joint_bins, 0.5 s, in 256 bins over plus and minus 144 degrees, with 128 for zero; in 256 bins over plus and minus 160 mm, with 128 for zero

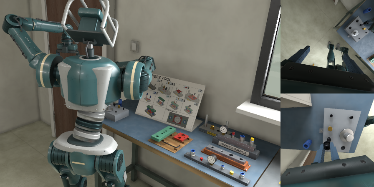R joints 91 2 -108 62 -80 74 -19, 529 17 917, 0 0 -100, -98 21 0, 19. L joints -16 133 31 116 131 -80 40, 365 269 1161, 0 0 -100, 0 -100 0, 110. Torso joints 426. Base. Camera -1137 -439 1597, 92 16 -36, 18 -98 5

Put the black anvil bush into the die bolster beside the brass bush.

132 147 124 150 125 125 134 0 128 128 128 128 128 128 128 255 129 128 128 128
